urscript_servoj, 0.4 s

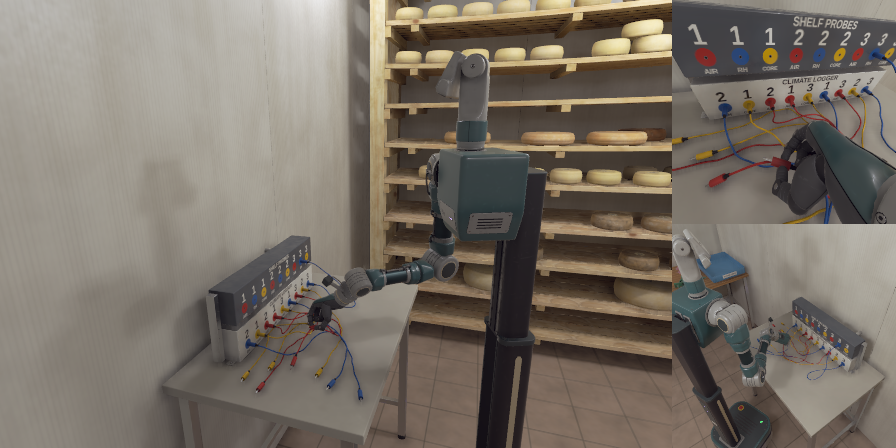R joints -5 13 -24 104 -24 -65 99, 483 -111 66, 38 32 -87, 57 -82 -6, 2, tips 18 33 107, 19 56 110, 7 45 65, -10 42 58, -22 41 52. Torso joints 867. Base. Camera 411 1027 733, -1 -96 -27, -100 1 -2
servoj([-0.0888, 0.2240, -0.4234, 1.8106, -0.4159, -1.1295, 1.7287])
rq_move(250)
set_thumb([0.018, 0.033, 0.107])
set_index([0.019, 0.056, 0.110])
set_middle([0.007, 0.045, 0.065])
set_ring([-0.010, 0.042, 0.058])
set_little([-0.022, 0.041, 0.052])
set_torso([0.867])
set_base([0.000, 0.000, 0.0000])

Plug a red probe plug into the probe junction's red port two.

servoj([-0.0131, 0.2094, -0.3838, 1.8562, -0.4232, -1.3873, 1.9121])
rq_move(254)
set_thumb([0.017, 0.037, 0.105])
set_index([0.019, 0.049, 0.106])
set_ring([-0.011, 0.043, 0.058])
set_little([-0.022, 0.041, 0.053])
set_base([0.000, 0.000, 0.0001])
